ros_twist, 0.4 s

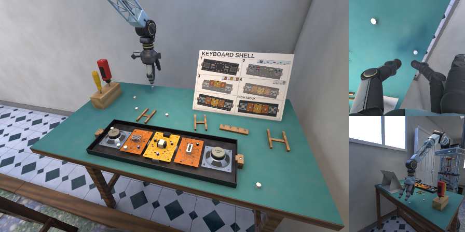R 871 193 83, 0 -1 -100, 90 44 0, 24, tips 0 -26 175, 30 121 161, 0 21 177, -30 124 157. Base. Camera 87 -413 523, 69 41 -60, 48 -88 -4

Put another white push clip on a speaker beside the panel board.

twist: {linear: {x: 0.045, y: 0.052, z: -0.060}, angular: {x: 0.00, y: 0.00, z: 0.05}}
gripper: {position: 0.025}
thumb: {thumb_x: 0.000, thumb_y: 0.004, thumb_z: -0.003}
index: {index_x: 0.000, index_y: -0.002, index_z: 0.002}
middle: {middle_x: 0.000, middle_y: 0.000, middle_z: 0.000}
ring: {ring_x: 0.000, ring_y: 0.000, ring_z: 0.000}
cmd_vel: {linear: {x: 0.000, y: 0.000}, angular: {z: 0.000}}
